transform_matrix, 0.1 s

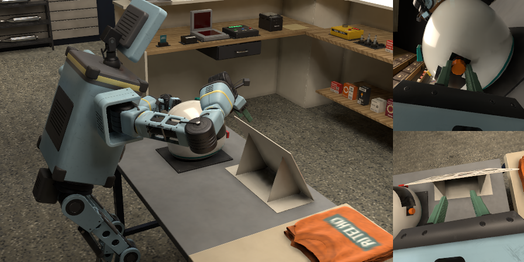R 538 -312 363, 60 5 -80, 9 -100 1, 50. L 523 244 160, -3 -100 0, -19 0 -98, 30. Base. Camera -472 -1832 1139, 42 80 -42, 89 -46 0
right matrix: 0.795 0.094 0.599 0.538 0.081 -0.996 0.048 -0.312 0.601 0.011 -0.800 0.363; gripper: 0.050
left matrix: -0.981 -0.192 -0.025 0.523 0.026 0.001 -1.000 0.244 0.192 -0.981 0.004 0.160; gripper: 0.030
base: 0.000 0.000 0.000

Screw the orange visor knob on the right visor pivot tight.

right matrix: 0.795 0.094 0.599 0.537 0.081 -0.996 0.048 -0.312 0.601 0.011 -0.799 0.363
left matrix: -0.983 -0.183 -0.026 0.523 0.026 0.000 -1.000 0.244 0.183 -0.983 0.005 0.160; gripper: 0.017
